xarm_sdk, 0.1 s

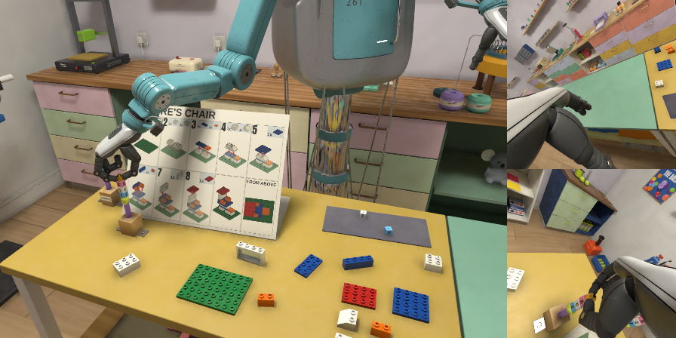R 234 -702 147, 1 0 -100, -9 -100 0, 2, tips 17 35 106, 19 58 108, 6 44 63. L 400 171 349, 0 0 -100, -100 0 0, 96, tips 15 12 123, 21 -106 124, 4 -106 125. Base. Camera 1033 -637 580, -83 27 -49, 32 95 -2
right.set_servo_cartesian([233.8, -702.1, 146.6, -179.9, -0.7, -5.3])
right.set_gripper_position(15)
right.move_thumb(17.2, 34.6, 106.4)
right.move_index(18.8, 58.2, 108.2)
right.move_middle(6.1, 44.2, 62.7)
left.set_servo_cartesian([399.8, 170.7, 348.8, 180.0, 0.0, -90.0])
left.set_gripper_position(850)
left.move_thumb(15.2, 12.0, 123.1)
left.move_index(21.2, -105.7, 124.2)
left.move_middle(4.1, -106.2, 125.3)
base.move(0.0, 0.0, 0.0)

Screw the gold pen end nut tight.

right.set_servo_cartesian([235.2, -701.6, 146.6, -179.9, -0.2, -28.8])
right.set_gripper_position(0)
right.move_thumb(20.1, 53.2, 94.7)
right.move_index(22.3, 39.4, 95.4)
right.move_middle(6.1, 44.3, 62.6)
left.set_servo_cartesian([399.7, 170.5, 348.8, 180.0, 0.0, -90.0])
base.move(0.1, -0.1, 0.0)
